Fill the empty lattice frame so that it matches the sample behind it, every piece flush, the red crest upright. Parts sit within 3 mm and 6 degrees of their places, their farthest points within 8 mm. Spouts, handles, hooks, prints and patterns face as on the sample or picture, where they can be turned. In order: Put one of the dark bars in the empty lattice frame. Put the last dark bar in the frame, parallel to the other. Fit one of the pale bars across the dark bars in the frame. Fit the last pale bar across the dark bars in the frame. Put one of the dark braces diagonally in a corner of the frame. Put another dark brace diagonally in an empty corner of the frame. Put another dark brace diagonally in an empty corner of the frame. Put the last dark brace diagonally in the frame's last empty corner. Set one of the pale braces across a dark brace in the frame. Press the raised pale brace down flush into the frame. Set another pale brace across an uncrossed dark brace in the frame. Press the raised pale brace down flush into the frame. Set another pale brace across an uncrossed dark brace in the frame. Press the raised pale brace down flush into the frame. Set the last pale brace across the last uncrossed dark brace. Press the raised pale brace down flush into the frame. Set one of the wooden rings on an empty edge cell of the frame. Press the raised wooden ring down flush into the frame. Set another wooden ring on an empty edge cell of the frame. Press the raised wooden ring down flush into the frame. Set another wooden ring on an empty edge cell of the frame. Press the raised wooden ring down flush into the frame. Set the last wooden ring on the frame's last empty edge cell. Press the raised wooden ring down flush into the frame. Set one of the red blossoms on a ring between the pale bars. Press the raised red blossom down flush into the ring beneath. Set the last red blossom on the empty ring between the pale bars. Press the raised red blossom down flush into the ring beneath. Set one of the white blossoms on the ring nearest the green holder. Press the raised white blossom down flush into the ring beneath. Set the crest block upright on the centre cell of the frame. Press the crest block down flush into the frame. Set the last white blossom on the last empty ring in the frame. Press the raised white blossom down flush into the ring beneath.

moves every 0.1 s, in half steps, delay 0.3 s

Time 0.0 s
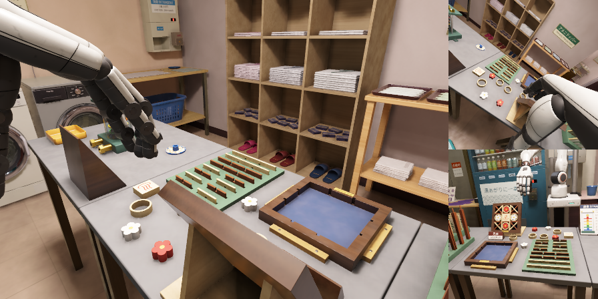C524 R456539326500600500570500571136t521485675i530648677m506649678r482650673l460647646e342436308

hold
Ri499500500m500498500
Ri497500500m500473498r500485502l500497502
Ri494500500m501437479r501441491l502469509
Ri493500499m502424446r502417458l509424494
Rm503446440r503431425l510415454
Rm502478458r502470436l506447436
Rm501495484r501495467l501486451
Rm500499491r501500492l500500482
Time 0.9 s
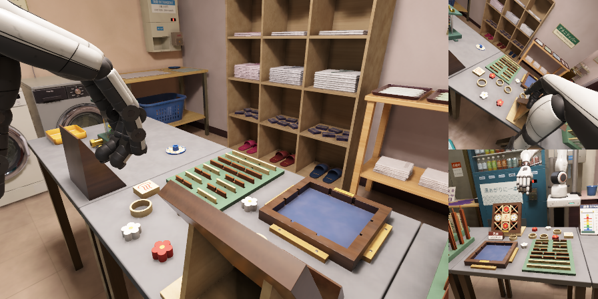C524 R456539326500600500570500571103t521484675i523645677m507572639r484572645l466586649e342436308

Ri500501500m500500493r501500497l501502492
R501498506t500506501i500496500m500500495
R505494513t500511501i500490500
R514494534t500513501i500488500
R527496559500502500500t500513500i500489500
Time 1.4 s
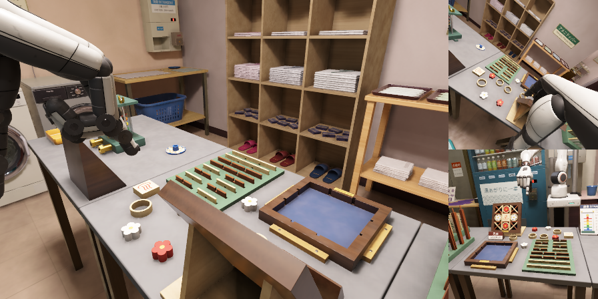C524 R456539326500600500570500571097t521484675i522643678m509562607r486557595l469554588e342436308

R537498582t500512500i500488500
R542498597t500512500i500488500
R546498602501502498500t500513500i500489500
R546498604501504498500t500512500i500489500
R547496606t500511500i500488500
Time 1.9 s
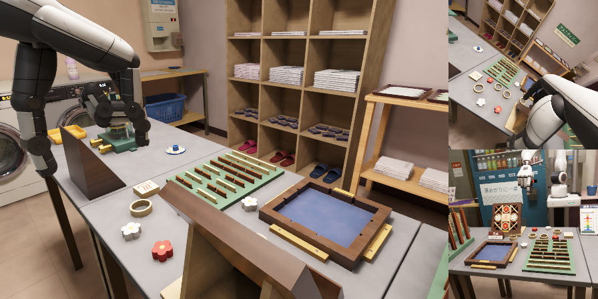C524 R463538341499600499571501571066t522505677i522623678m509562605r486557594l470556585e350435306

R544498604503502497500t500510500i500488500
R544498604503504497500t500510500i500488500
R546496604t500510500i500488500
R546496604503502497500t500510500i500487500
R546498604503502497500t500510500i500487500
